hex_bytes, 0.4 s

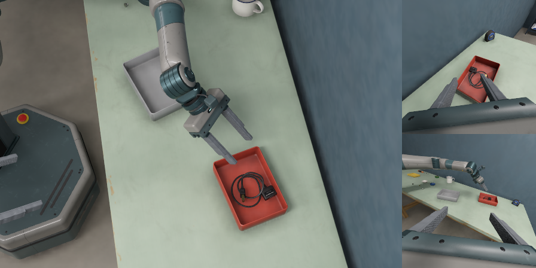R -418 1364 538, 78 42 47, 53 -2 -85, 128. L 98 1496 685, 61 70 -38, -53 0 -85, 70. Camera 1639, 0 90 44, 100 0 0

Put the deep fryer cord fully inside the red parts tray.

7FE8048028008008000008007FF80080080080073A
